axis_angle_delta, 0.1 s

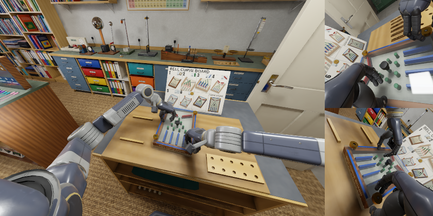R 427 -60 77, 0 -1 -100, 86 51 -1, 38, tips 15 20 124, 24 73 125, 6 73 125, -10 41 66, -21 39 60. L 575 86 74, 0 1 -100, -44 90 1, 30, tips 15 -25 124, 23 -70 125, 6 -71 125, -10 -41 65, -21 -39 58. Base. Camera 114 17 564, 74 16 -65, 21 -98 0

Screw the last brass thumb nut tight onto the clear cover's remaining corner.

right position: 0.2 0.1 0.0; rotation: 0.03 0.02 1.00 14.8; gripper: 3.8; thumb: 0.0 0.0 0.0; index: 0.0 0.0 0.0; middle: 0.0 0.0 0.0; ring: 0.0 0.0 0.0; little: 0.1 0.0 -0.1
left position: -0.1 0.2 -1.1; rotation: 0.86 0.50 -0.10 0.9; gripper: 3.3; thumb: 0.0 0.2 0.0; index: 0.1 -0.1 0.1; middle: 0.0 -0.1 0.0; ring: 0.0 0.0 0.0; little: 0.0 0.0 0.0
base: 0.0 0.0 0.0
